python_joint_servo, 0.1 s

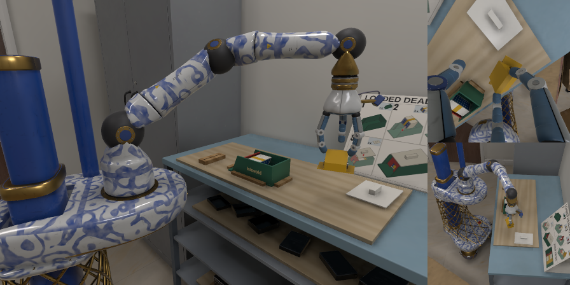R joints -5 53 -61 61 46 87 95, 598 -214 165, 4 1 -100, -76 -65 -4, 78, tips 0 -72 147, 31 13 153, -32 14 153. Torso joints 511. Base. Camera 77 -727 370, 30 91 -28, 95 -32 -2
arm.servo_j([-0.093, 0.916, -1.071, 1.065, 0.807, 1.513, 1.653])
arm.gripper.move(0.078)
arm.move_thumb(0.000, -0.072, 0.147)
arm.move_index(0.031, 0.013, 0.153)
arm.move_middle(-0.032, 0.014, 0.153)
torso.move(0.511)
base.move(0.000, 0.000, 0.000)

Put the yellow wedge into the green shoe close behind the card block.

arm.servo_j([-0.178, 0.848, -1.066, 1.195, 0.761, 1.458, 1.497])
arm.gripper.move(0.063)
arm.move_index(0.014, 0.010, 0.149)
arm.move_middle(-0.016, 0.011, 0.149)
